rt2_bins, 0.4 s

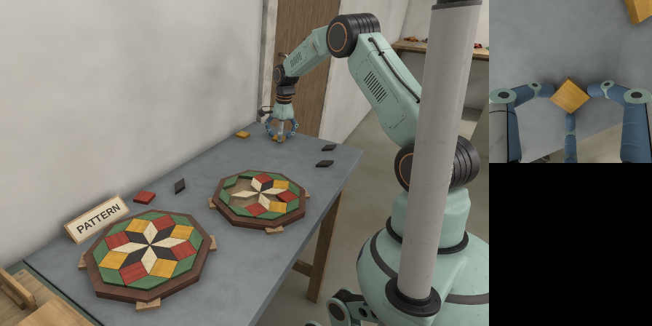R 543 -196 8, 1 0 -100, 62 -78 1, 56, tips 0 -35 136, 31 18 137, -31 18 137. Base. Camera -164 699 525, 62 -61 -49, -69 -72 3

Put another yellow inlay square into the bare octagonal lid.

0 128 128 128 128 128 128 174 128 132 125 124 125 124 132 126 124 128 128 128
